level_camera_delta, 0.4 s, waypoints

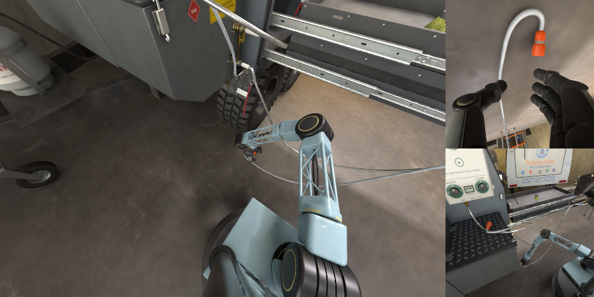R 270 1074 577, 53 85 6, 36 -29 89, 51, tips 0 -39 176, 30 35 179, 0 36 178, -30 36 178. Base. Camera 1211, 0 86 51, 100 0 0

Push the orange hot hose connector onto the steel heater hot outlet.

R461538593502499486501t500500500i500500500m500499500r500499500
